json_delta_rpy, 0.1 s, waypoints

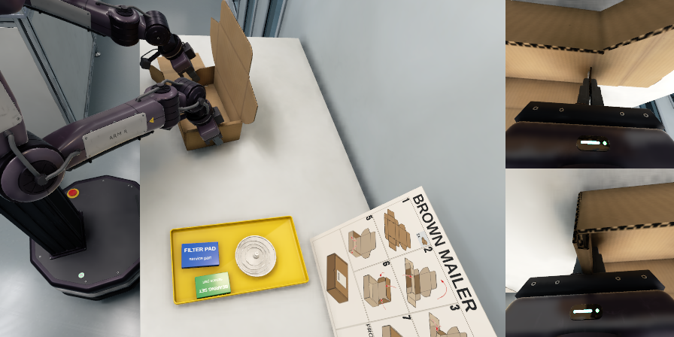R 454 -118 872, 41 0 -91, -2 100 -1, 9. L 453 121 896, 51 1 -86, -2 100 0, 2. Base. Camera 242 -641 1589, 32 46 -83, 92 -35 16

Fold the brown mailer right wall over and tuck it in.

{"right": {"position": {"x": -2.0, "y": -0.1, "z": -15.5}, "rotation": {"roll": 0.4, "pitch": -0.3, "yaw": 0.4}, "grip": 0.07}, "left": {"position": {"x": 1.7, "y": -0.2, "z": -1.3}, "rotation": {"roll": -0.2, "pitch": 0.3, "yaw": -0.1}, "grip": 0.00}, "base": {"forward": 0.0, "left": -0.1, "turn_left": 0.0}}
